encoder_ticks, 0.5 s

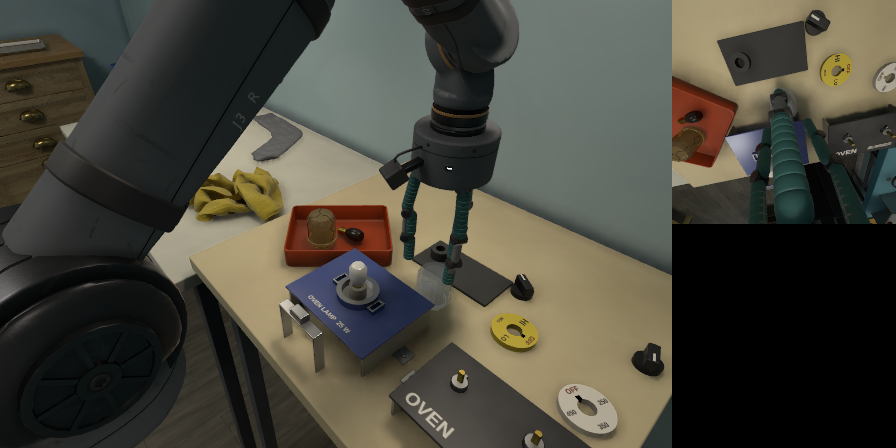R joints -13 7 41 86 -17 62 -41, 634 84 91, 0 0 -100, 52 -86 0, 67. Torso joints 778. Camera 235 -182 474, 51 64 -58, 77 -63 -2
1897,2124,2516,3024,1858,2751,1580,67,778

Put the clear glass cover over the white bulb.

1897,2127,2529,3032,1867,2723,1585,67,778
